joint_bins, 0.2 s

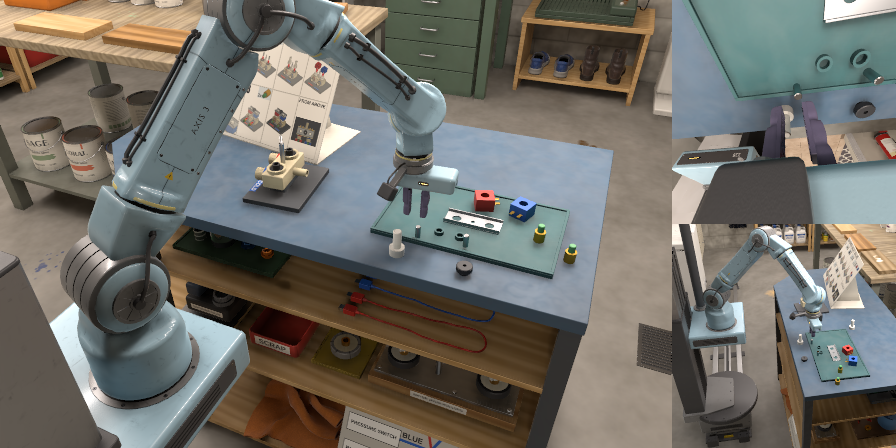R joints 21 36 -16 100 -2 54 -62, 495 -279 70, -1 0 -100, 8 -100 0, 19. Torso joints 462. Base. Camera -338 -541 675, 72 36 -59, 42 -90 -3

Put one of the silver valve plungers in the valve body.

131 132 129 127 130 124 126 67 128 128 128 128
